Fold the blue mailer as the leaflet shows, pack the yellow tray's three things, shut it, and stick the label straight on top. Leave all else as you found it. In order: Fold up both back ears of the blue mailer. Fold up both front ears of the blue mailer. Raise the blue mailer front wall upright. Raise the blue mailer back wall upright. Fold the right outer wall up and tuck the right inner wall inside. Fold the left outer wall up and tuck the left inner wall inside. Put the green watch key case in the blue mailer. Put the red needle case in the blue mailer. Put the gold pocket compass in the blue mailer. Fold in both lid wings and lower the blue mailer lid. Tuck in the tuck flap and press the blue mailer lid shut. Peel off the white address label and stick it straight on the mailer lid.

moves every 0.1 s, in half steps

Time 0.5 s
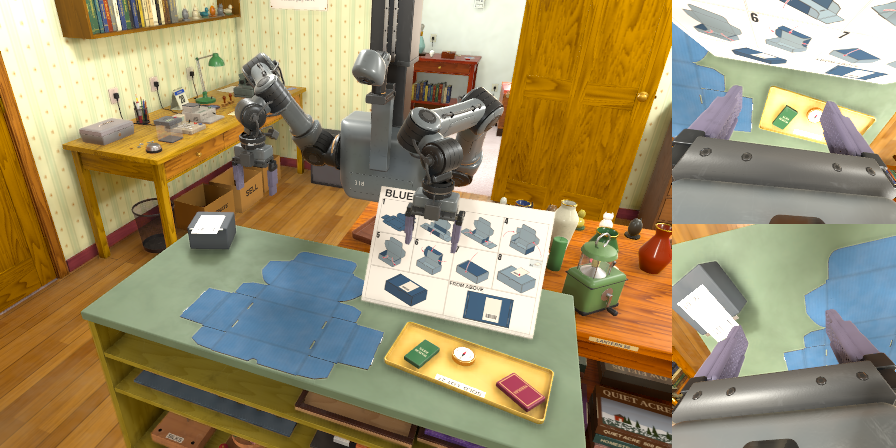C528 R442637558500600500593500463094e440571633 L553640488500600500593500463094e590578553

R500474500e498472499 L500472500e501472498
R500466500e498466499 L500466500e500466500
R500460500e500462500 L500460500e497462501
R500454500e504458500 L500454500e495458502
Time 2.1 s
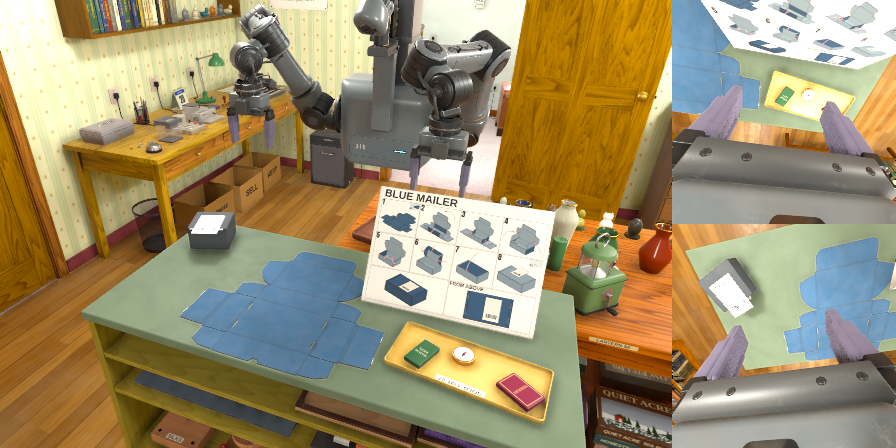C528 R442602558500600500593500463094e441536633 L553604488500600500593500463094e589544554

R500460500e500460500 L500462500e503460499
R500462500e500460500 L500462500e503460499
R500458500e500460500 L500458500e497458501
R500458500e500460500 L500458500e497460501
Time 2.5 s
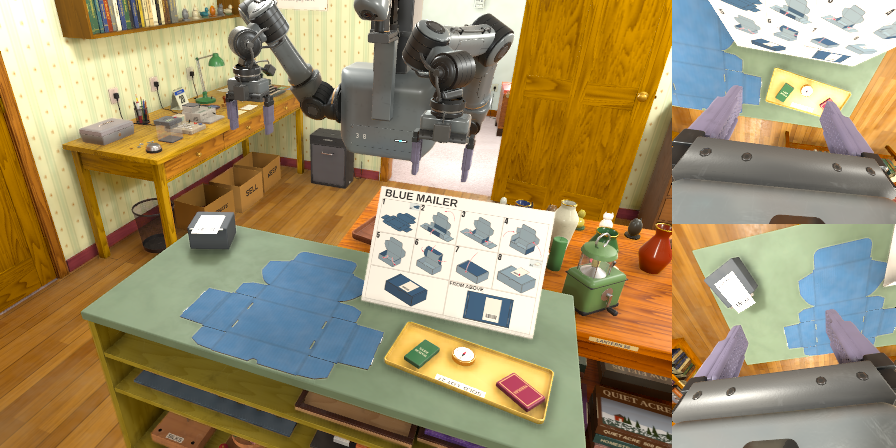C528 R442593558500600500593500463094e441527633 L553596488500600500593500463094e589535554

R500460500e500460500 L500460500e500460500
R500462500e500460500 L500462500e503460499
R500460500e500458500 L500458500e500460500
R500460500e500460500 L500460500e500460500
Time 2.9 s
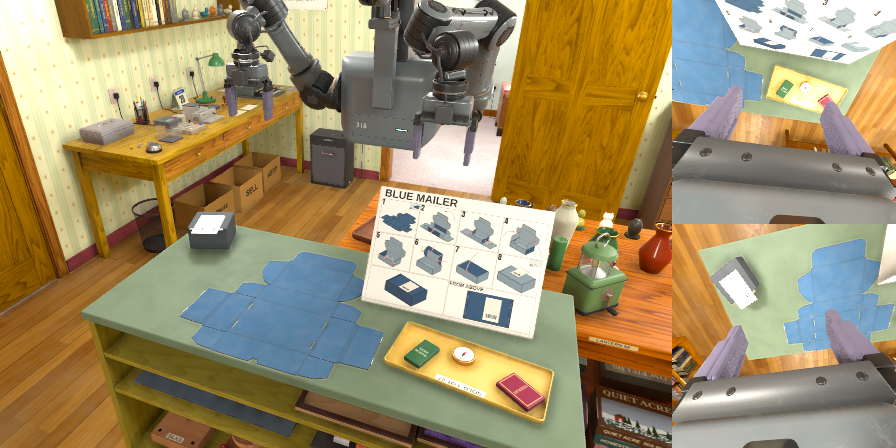C528 R442584558500600500593500463094e441518633 L553586488500600500593500463094e589526554

R500462500e498462499 L500462500e501460498
R500460500e500460500 L500460500e500460500
R500458500e502458501 L500458500e497460501
R500460500e500460500 L500460500e500460500
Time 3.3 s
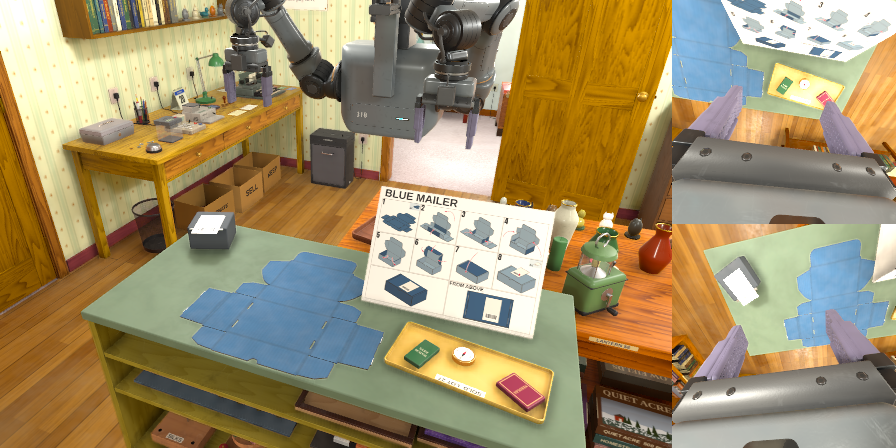C528 R442575558500600500593500463094e441509633 L553578488500600500593500463094e588517554

R500462500e498462499 L500462500e503460499
R500462500e498460499 L500462500e503460499
R500458500e500458500 L500458500e500460500
R500458500e500458500 L500458500e497458501
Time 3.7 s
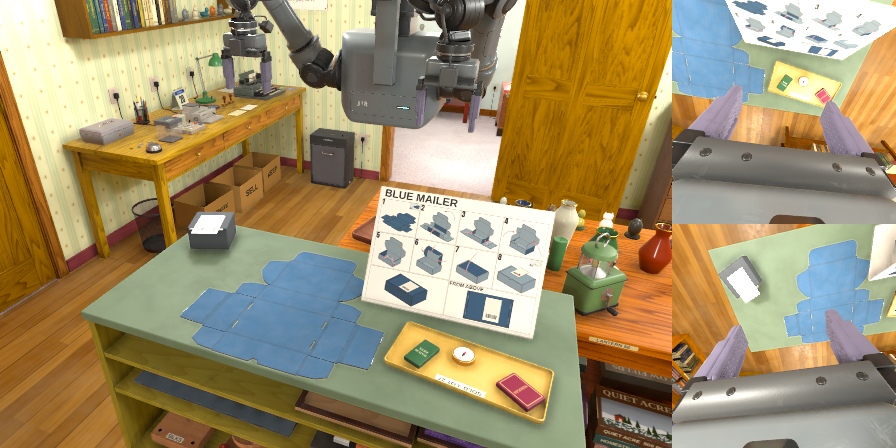C528 R442566558500600500593500463094e441501633 L553569488500600500593500463094e589508554

R500460500e500460500 L500460500e500458500
R500460500e500460500 L500460500e500460500
R500460500e500460500 L500460500e500460500
R500460500e500460500 L500460500e500460500
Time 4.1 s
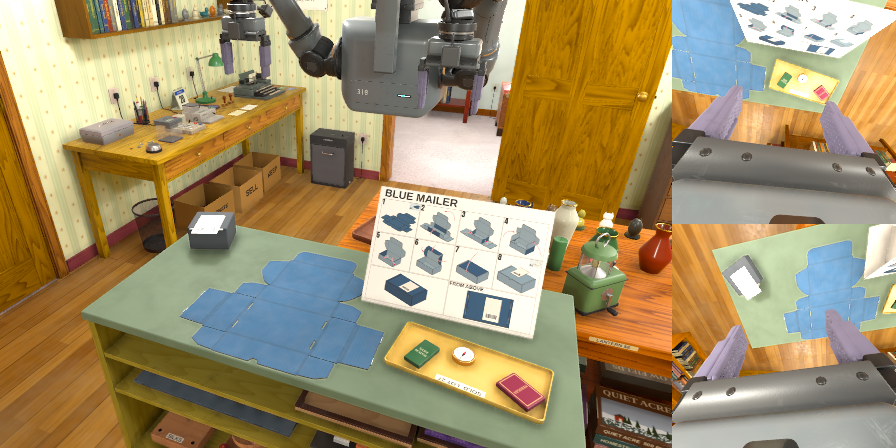C528 R442557558500600500593500463094e441492633 L553560488500600500593500463094e589499554

R500462500e500460500 L500462500e503460499
R500466500e496462500 L500466500e506462497
R500472500e493466501 L500472500e509464496
R500480500e496474500 L500480500e506474497
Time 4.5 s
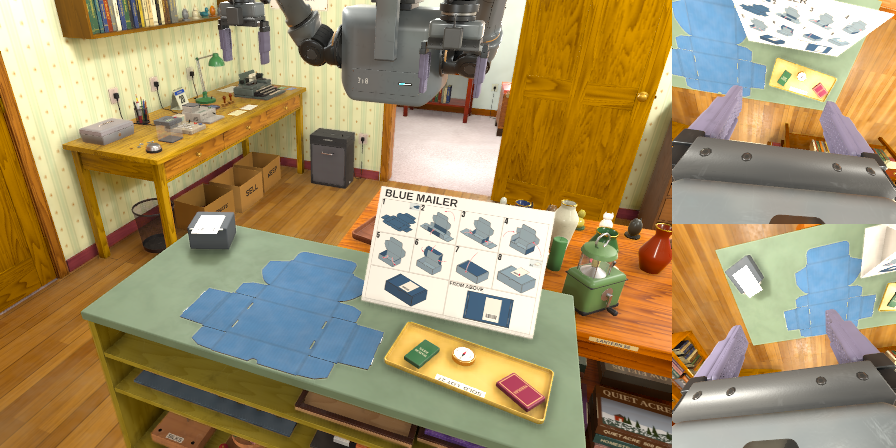C528 R442550558500600500593500463094e440483633 L553552488500600500593500463094e590491553

R500486500e498484499 L500486500e503484499
hold
R500496500 L500496500
hold
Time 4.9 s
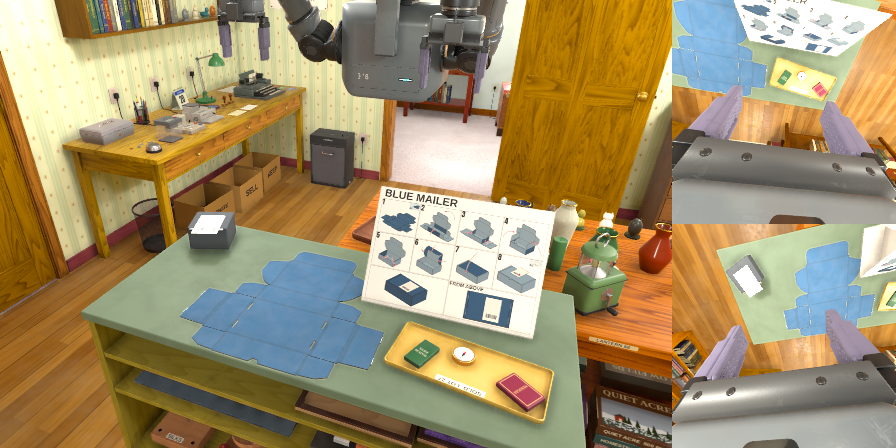C528 R442548558500600500593500463094e440481633 L553551488500600500593500463094e590489553

hold
hold
B501500500
B506499500
B515498500
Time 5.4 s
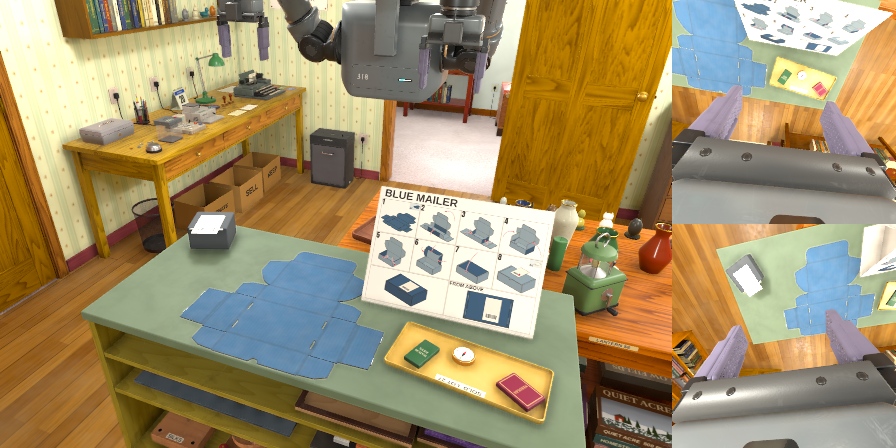C528 R442548556500600500593500463094e439481633 L552551486500600500593500463094e590489553

B526496500
B535495501
B544494501
B551493501
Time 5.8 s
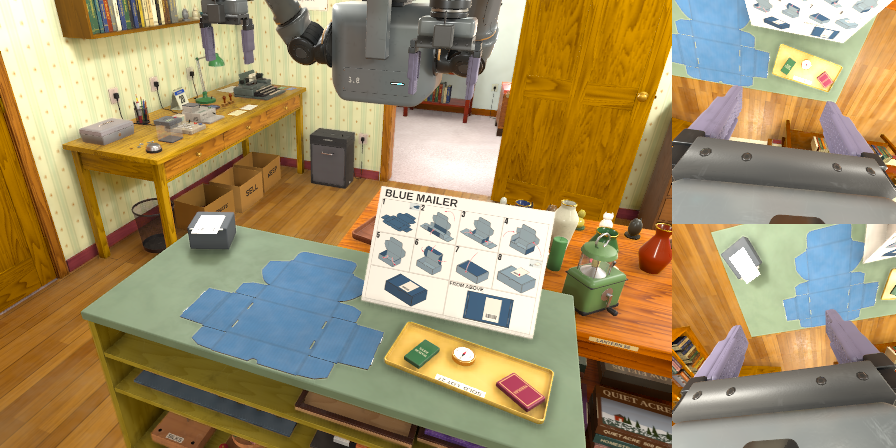C528 R433548541500600500593500463094e432481620 L544551472500600500593500463094e583489540

B557492501
B561492501
B564491501
B566491501
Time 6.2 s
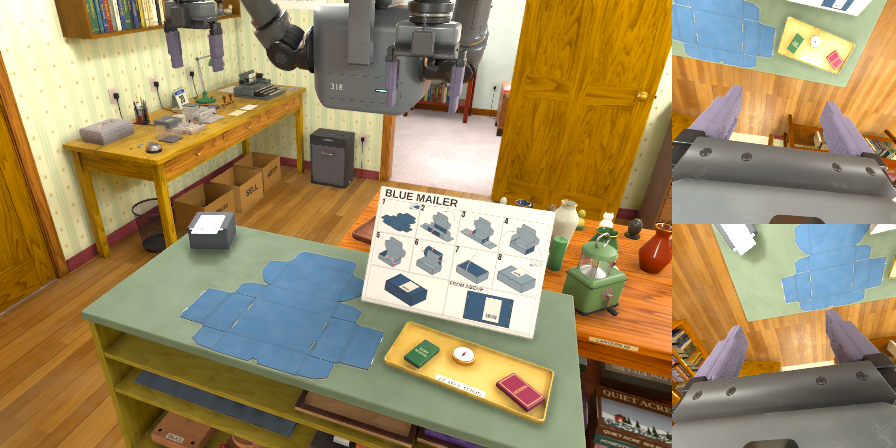C528 R420548517500600500593500464094e419481596 L531551447500600500593500464094e570489517

B567491501
B566491500
B563491500
B559492501
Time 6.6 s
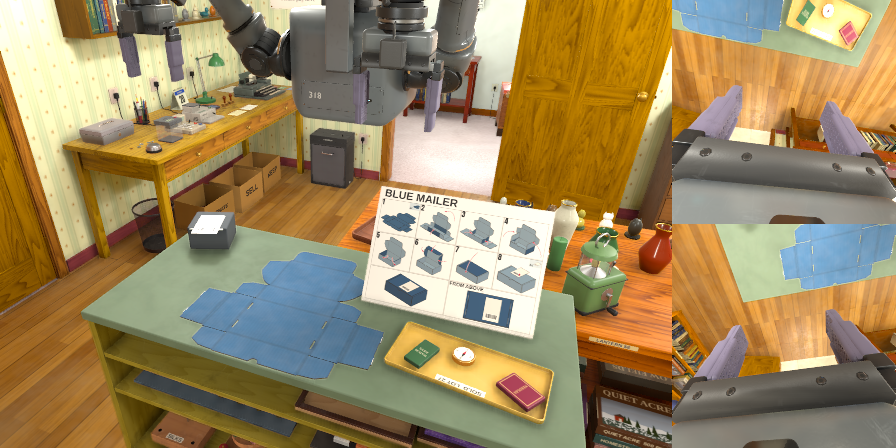C528 R406548492500600500593500464094e405481570 L517550422500600500593500464094e555489491

B554493501
B547493501
B540494501
B531496501
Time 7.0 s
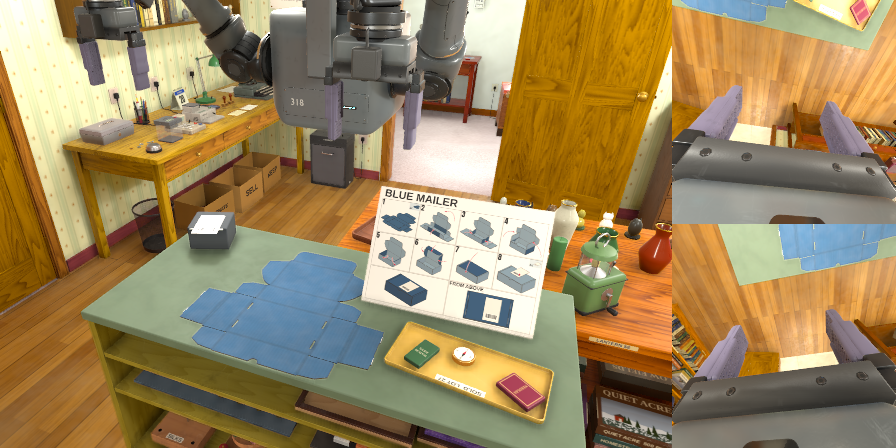C528 R397548474500600500593500464094e394481551 L508550405500600500593500464094e545489473

B522497500
B513498500
hold
hold
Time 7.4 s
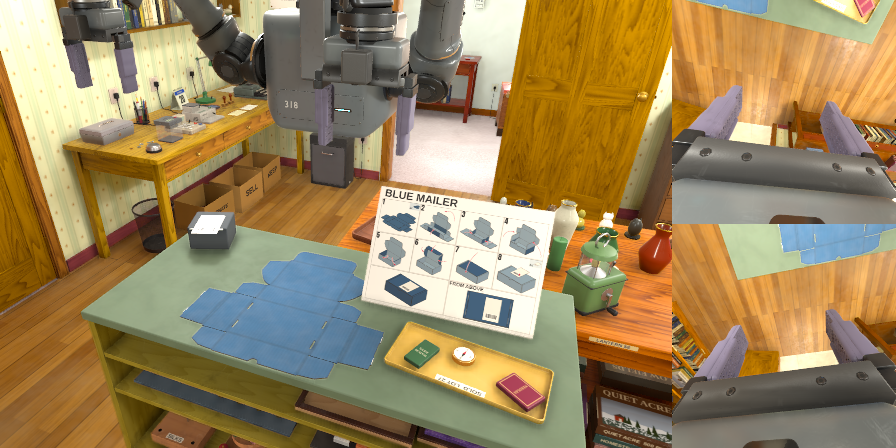C528 R394548469500600500593500464094e391481545 L506550400500600500593500464094e542489467

hold
hold
hold
hold
L500506500501502498500
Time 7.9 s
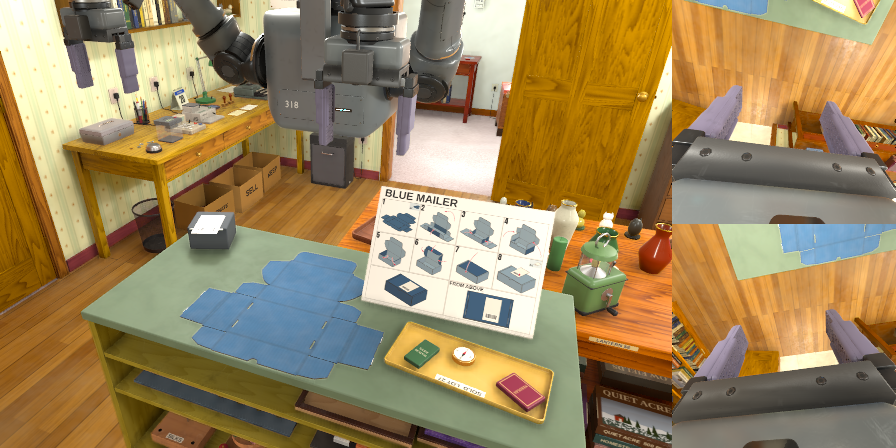C528 R394548470500600500593500464094e391481545 L506551401500600500593500464094e542489467

L504522500502508496500
L511546501504520493500
L517572502507532488500e507524474
L520598506510542485500e505536464
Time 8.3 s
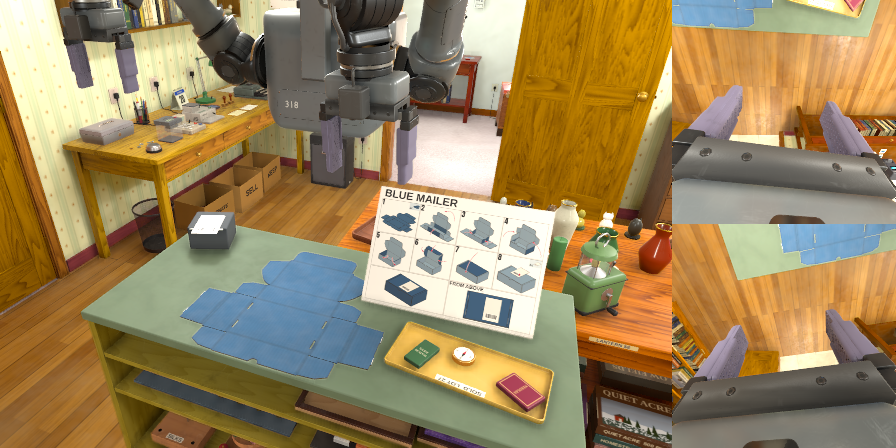C528 R394548470500600500593500464094e391481545 L508563401508600503585495447094e543492464

L525618513514554482500e510546460
L530636520517566482500e514554456
L530650529520576483500e518562453
L529660543524584485500e520570454
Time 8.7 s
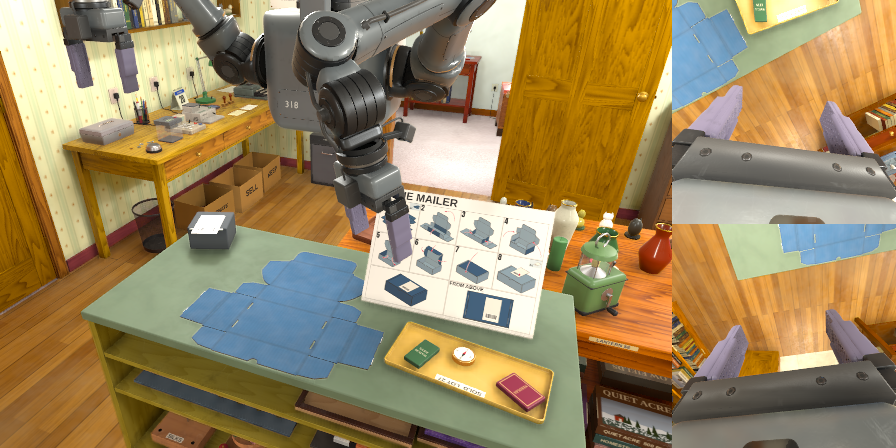C528 R394548469500600500593500464094e391481545 L515594406524597509546496411094e546504454

L529664556528592490500e523578456
L527662569530598495500e529584459
L523656580530602500500e533590463
L517648593529604504500e536592469
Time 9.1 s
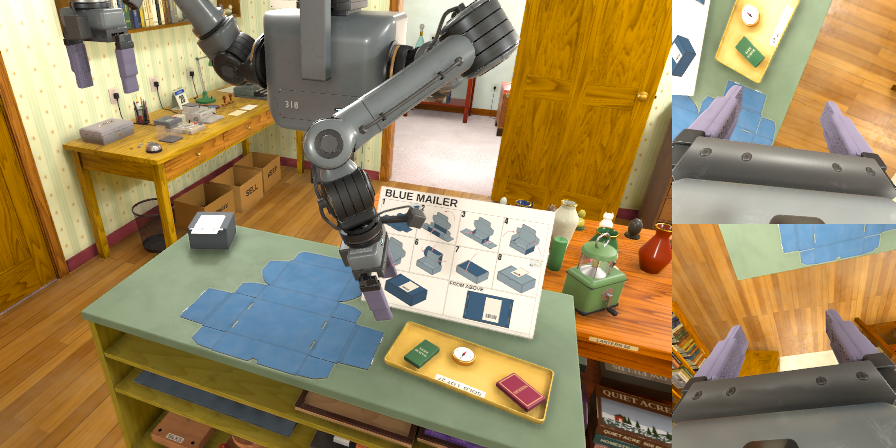C528 R394548469500600500593500464094e391481545 L521629422534594507472517405094e552522445

L511636603529604509500e540596476
L503620610528602515500e542592484
L498602614525596518500e540590492
L493582616521590520500e542582497
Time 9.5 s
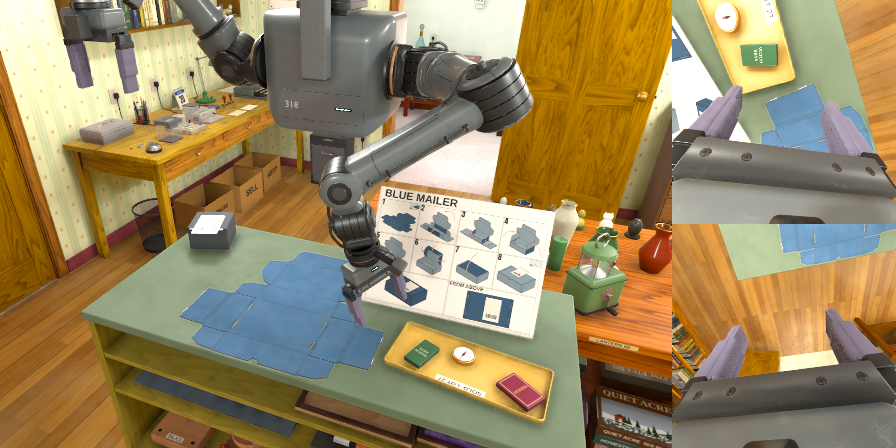C528 R394548470500600500593500464094e391481545 L521655447527596502414526456094e560543441

L489562612517584523500e545578505
L486546603513574523500e541570508
L488532595508566523500e539560512
L487518584507556522500e535550514
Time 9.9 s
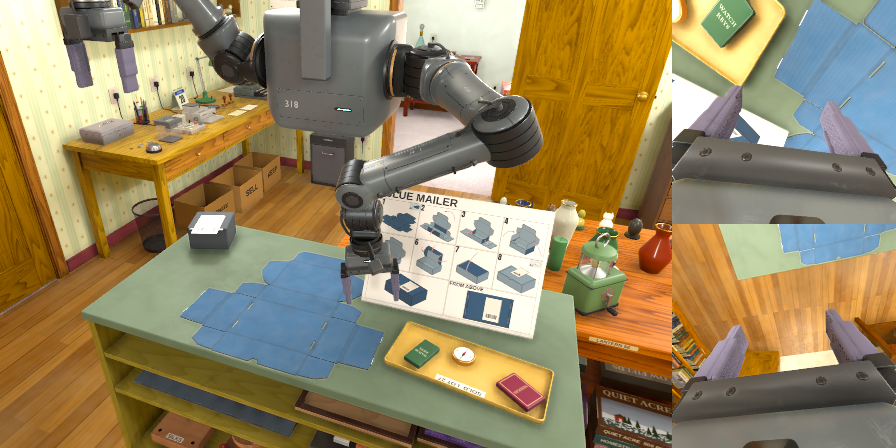C528 R394548469500600500593500464094e391481545 L519664469511599500401511510094e568558443

L490510571504546518500e531546514
L491504556501536514500e526536511
L493502539501526512500e518522509
L494500524501516507500e511514506
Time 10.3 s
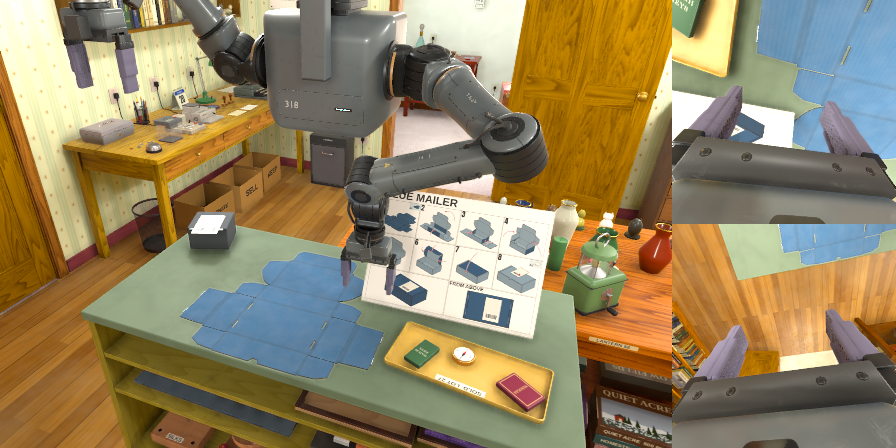C528 R394548470500600500593500464094e391481545 L517664480501600500406501535094e573566445

L498498512e506506501
Le503500499
hold
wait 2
R500504500500498500500
